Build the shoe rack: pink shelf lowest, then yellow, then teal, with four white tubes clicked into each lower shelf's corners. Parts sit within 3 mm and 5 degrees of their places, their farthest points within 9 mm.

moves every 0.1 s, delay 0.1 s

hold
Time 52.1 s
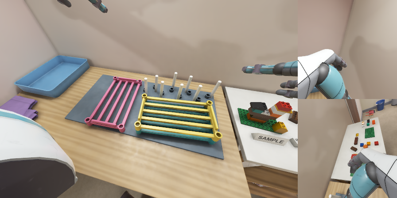C548 R592551319493560579592535482119t521486652i530630654m506630655e650539210 L446517377520564574592514464119t521513652i530370654m506370654e351488303

L500500501
hold
hold
L500499500
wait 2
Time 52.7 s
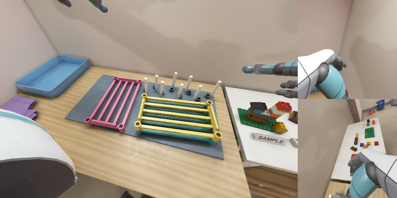C548 R592551319493560579592535482119t521486652i530630654m506630655e650539210 L446517377520564574592514464119t521513652i530370654m506370654e351487303

hold
R500499500e499499499 L500499500e500499502
R500495500e499500500 L500496500e499502505
R500489500e498498501 L500490500e498503508
R499486500e497495501 L499486499e498501509
R499480500e497489500 L499480500e498495508
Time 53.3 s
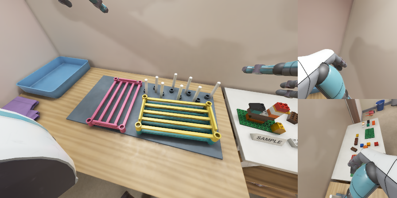C548 R592551319493560579592535482119t521486652i530630654m506630655e650541211 L447517378520564574592513463119t521513652i530370654m506370654e351491306

R499476500e497486500 L499477499e499489507
R500472500e497483500 L500473500e500486505
R500471500e497481500 L501472500e500483504
R500474500e497481499 L500474500e500482503
R500474500501500500500e497480498 L500475500e500480502
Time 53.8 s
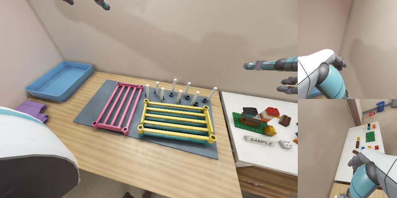C548 R593550321493560579592535482119t521486652i530630654m506630655e650545213 L448516380520564574592514464119t521513652i530370654m506370654e353497311

R500476500e498479498 L500475500e500479501
R500478500e498480498 L500477500e500480500
R501480500e498482499 L500480500e500481500
R501480500e498482499 L500480500501500499500e500481500
R500479500e498481498 L500479500e500480500
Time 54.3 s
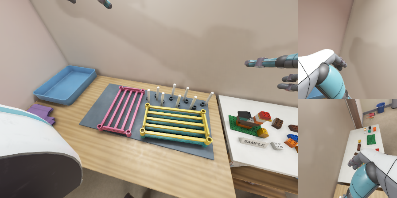C548 R595549324493560580592535482119t521486652i530630654m506630655e651546215 L450515382520564574592513464119t521513652i530370654m506370654e354497313

R499477500e498478499 L500477499e500478500
R499477499500500499500e498478498 L500477499e500477500
R500477499e497478498 L500477500e500476499
R500476500e497477497 L500476500e500475499
R500475500e497476497 L500475500e500474498
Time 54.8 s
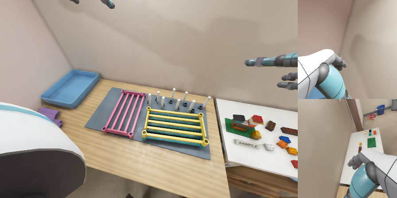C548 R597550326494560580592534482119t521486652i530630654m506630655e651548216 L451516384520564574592513464119t521513652i530370654m506370654e356499316

R500475500e497476497 L500475500e500474498
R500476500e497477496 L500476500e500474498
R500477500e497476495 L500477499e499473498
R500477500e496475494 L499477499e499472497
R500476500501500500500e496474493 L499477499e499470496
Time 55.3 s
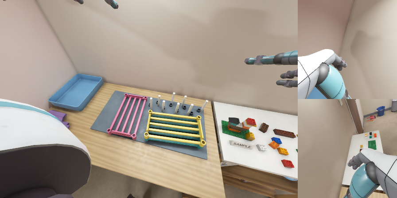C548 R600551330494560580592534482119t521486652i530630654m506630655e652548218 L454517388520564574592513464119t521513652i530370654m506370654e358497318

R499476500e495475494 L500476500e500469496
R500479499e495477493 L500478500e500469496
R500481500e494478493 L501480500e500469496
R500485500499500500500e493478491 L501484501e501469496
R500489500e493481491 L501488501e501470497
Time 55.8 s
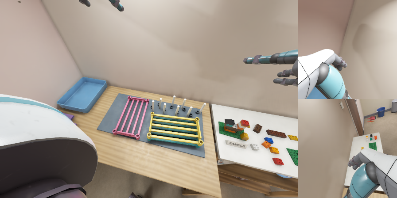C548 R604554336494560580592534482119t521486652i530630654m506630655e654550221 L458520394520563575592513464119t521513652i530370654m506370654e363495322

R501495501499500501500e495489493 L501495502499500501500e502480499
R501502501e497499497 L501501502e502493502
R500504501e499504500
L501498501
hold
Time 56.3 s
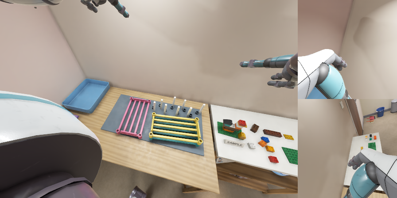C548 R606560339493560579592535482119t521486652i530630654m506630655e654553221 L461525398519565574592514464119t521513652i530370654m506370654e366495326

hold
hold
B497501502
B487504509
B473508519
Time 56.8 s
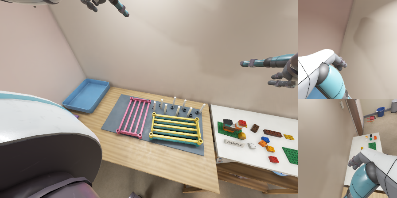C548 R606559339493560579592535482119t521486652i530630654m506630655e654553221 L461525398519565574592514464119t521513652i530370654m506370654e366495326

B458512530
B447515537
B440517541
B440517541
B445515538
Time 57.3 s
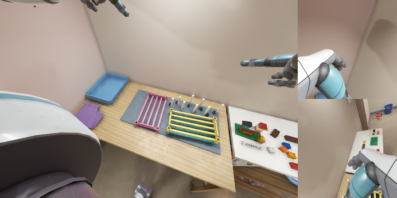C548 R606558340493560580592534482119t521486652i530630654m506630655e655553222 L461524398520564574592513464119t521514652i530370654m506370654e367495326

B456512532
B469508522
B485504511
hold
hold
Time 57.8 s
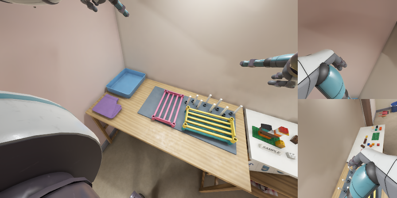C548 R606558340494560580592534482119t521486652i530630654m506630655e656553223 L461524398520564574592513464119t521514652i530370654m506370654e367496327

hold
hold
hold
hold
hold
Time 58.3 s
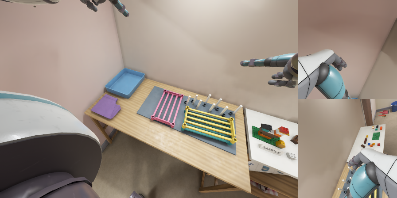C548 R606559339493560580592535482119t521486652i530630654m506630655e654553222 L461524398520564574592514464119t521514652i530370654m506370654e366495326

hold
hold
hold
L499500499
R499499499 L498501500
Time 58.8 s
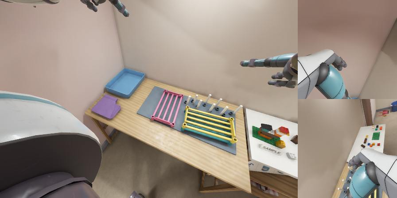C548 R606559339493560580592535482119t521486652i530630654m506630655e654553221 L461524398519564574592514464119t521514652i530370654m506370654e365495325

L499503503500501499500
L500506506499501499500
L500509509499502498500
L499512511498503497500
L499515513498503496500e492521502
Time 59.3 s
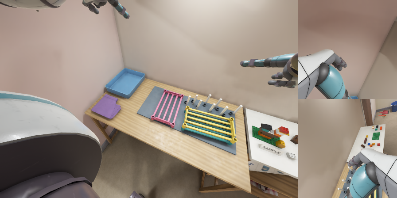C548 R606559339493560580592535482119t521486652i530630654m506630655e654553221 L461527400522565573592511462119t521514652i530370654m506370654e365498326

L499518515498504496500e493522502
L501521516499505496500e492528503
R500500500 L502524518499506496500e491533503
L503528520498506495500
L505530521498507495500
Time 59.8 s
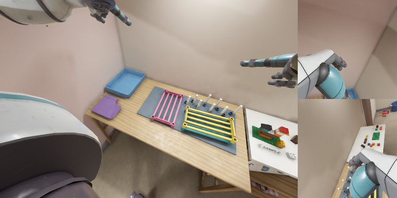C548 R606559339493560580592535482119t521486652i530630654m506630655e654553222 L462538408533565568589504454119t521514652i530370654m506370654e361511328

L508533520498507495500e496545507
L512535519499508494500e497545505
L515537519499509494500e499548505
L519539518500510494500e501553505
L523541516500511495500e505556506
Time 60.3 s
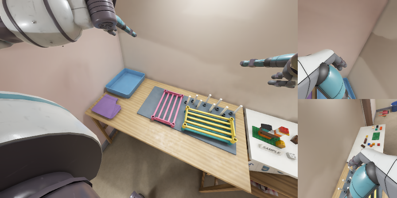C548 R606559339493560580592535482119t521486652i530630654m506630655e654553222 L469557419550563559580493440119t521514652i530370654m506370654e359537331

L528542514501512495500e509558506
L534541512501512495500e512556507
L538543509501512495500e514552506
L542543506501513495500e516551505
L544545503502513496500e519550504
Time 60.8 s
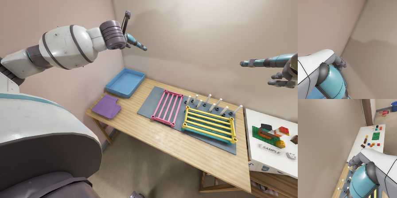C548 R606559340493560580592535482119t521486652i530630654m506630655e654553222 L485576423564559549567488426119t521514652i530370654m506370654e364560334

L547547499502513497500e522549504
L550544496503513497500e524546504
L552542492503513497500e526545503
L554540488503513497500e528543503
L555536485503513498500e529539502
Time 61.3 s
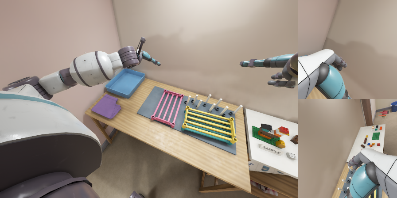C548 R606559339493560580592535482119t521486652i530630654m506630655e654553222 L513599420578553533546489412119t521514652i530370654m506370654e378588336

L555532482504513498500e529535502
L554528480504513498500e529532501
L552526478504512498500e528530501
L549521478504511498500e527526501
L545518477504511498500e524522501
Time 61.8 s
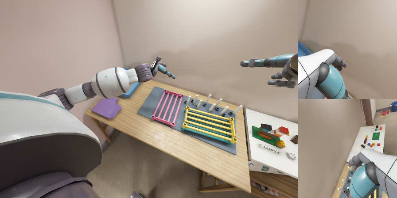C548 R606559339493560580592535482119t521486652i530630654m506630655e654553222 L537612411584550521527494404119t521514652i530370654m506370654e390601337

L540514478503510498500e522519500
L535512480503508498500e520516500
L529508483503507499500
L523508485502506499500
L517505489502504499500
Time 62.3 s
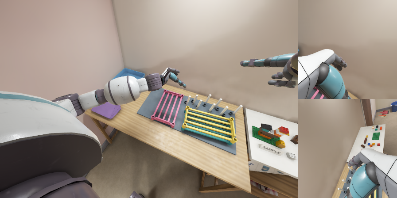C548 R606559339493560580592535482119t521486652i530630654m506630655e654553222 L556618400588547510512499401119t521514652i530370654m506370654e401610337

L511504492501503499500
L506501496
hold
hold
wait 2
R499501501500500501500
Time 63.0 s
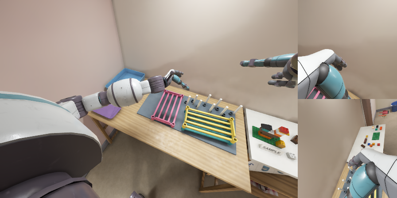C548 R606559339493560580592535482119t521486652i530630654m506630655e654553222 L560619397588546508509500400119t521514652i530370654m506370654e405613337

R496503502501499503500
R493505504501498505500
R490506505502498507500e500504499
R488507507503498509500e499504500
R484509508503497511500e499506499
